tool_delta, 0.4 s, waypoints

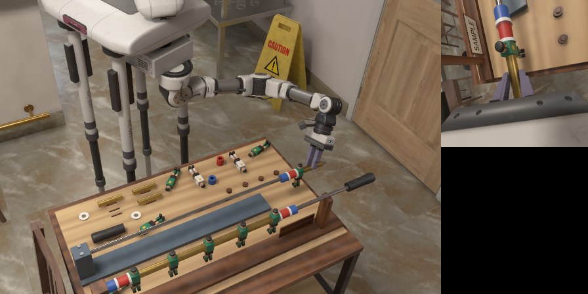R 380 1242 1269, -23 85 -47, -45 34 83, 21. Base. Camera 1371, 3 68 74, 100 -4 0

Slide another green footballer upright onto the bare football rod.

R501499501500500500514 B500500500
